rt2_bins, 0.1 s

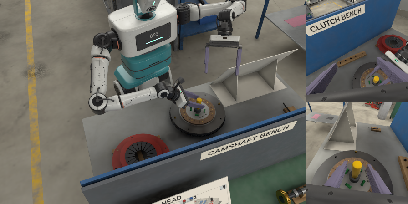R 432 93 125, 21 76 -61, 96 -26 0, 60. L 483 160 346, 57 -47 -67, -64 -77 0, 128. Base. Camera 1128 -548 1203, -58 30 -75, 51 86 -5

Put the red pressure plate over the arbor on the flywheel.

0 127 116 137 128 128 128 135 131 122 126 127 132 130 0 128 128 128
